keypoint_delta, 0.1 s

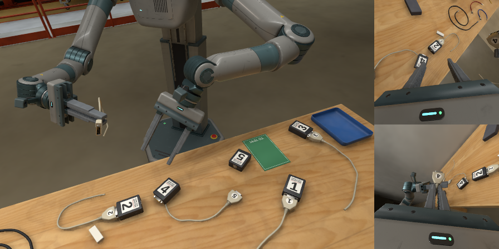R -272 411 518, 90 17 -40, -26 95 -18, 7. L -121 506 466, -52 78 -36, -85 -42 32, 72. Camera 645, -5 65 75, 100 7 0

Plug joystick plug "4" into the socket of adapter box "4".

R502493501495526500494509497 L499516500519525506521493482
